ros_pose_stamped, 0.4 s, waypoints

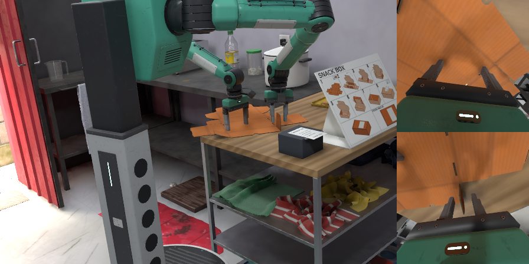R 519 -277 43, -11 -3 -99, 70 -72 -5, 42. L 466 -101 15, 0 0 -100, -96 27 0, 95. Base. Camera -1125 -1146 629, 74 59 -32, 59 -80 -10
right_pose: {position: {x: 0.5190, y: -0.2771, z: 0.0426}, orientation: {x: -0.924, y: -0.377, z: 0.056, w: 0.007}}
right_gripper: {position: 0.0420}
left_pose: {position: {x: 0.4661, y: -0.1013, z: 0.0148}, orientation: {x: 0.604, y: -0.797, z: 0.001, w: 0.002}}
left_gripper: {position: 0.0954}
base: {forward: 0.0000, left: 0.0000, turn_left: 0.000}

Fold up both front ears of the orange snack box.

right_pose: {position: {x: 0.5189, y: -0.2743, z: 0.0415}, orientation: {x: -0.925, y: -0.378, z: 0.051, w: -0.006}}
right_gripper: {position: 0.0002}
left_pose: {position: {x: 0.4577, y: -0.1093, z: 0.0425}, orientation: {x: 0.604, y: -0.797, z: 0.013, w: 0.009}}
left_gripper: {position: 0.0960}
base: {forward: -0.0001, left: 0.0001, turn_left: 0.000}
